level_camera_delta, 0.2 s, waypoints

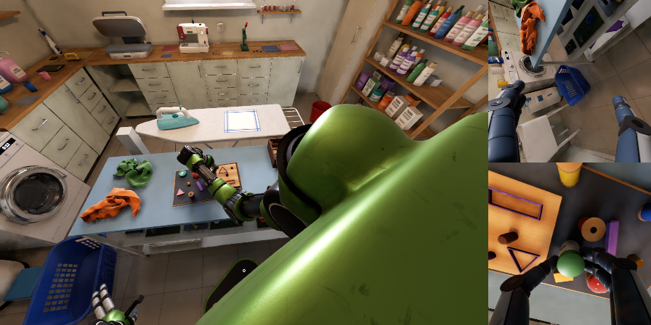R -201 798 527, 0 100 0, -83 0 -55, 28, tips 0 -23 145, 12 22 146, -12 23 146. L -418 714 -37, -59 69 42, 56 72 -41, 126, tips 0 75 145, 12 -74 147, -12 -74 147. Base. Head -48 52. Camera 856, 0 79 61, 100 0 0

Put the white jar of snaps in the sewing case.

R503481501500500500485t500508498i500493498m500493498 L500500500 B500500500
